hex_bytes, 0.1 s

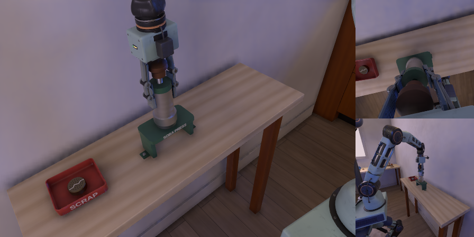R -74 425 563, 0 100 0, 78 0 63, 52. Base. Camera 597, -5 67 74, 100 8 0

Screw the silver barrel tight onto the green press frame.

7FC7FE81D800800800B0A800800800
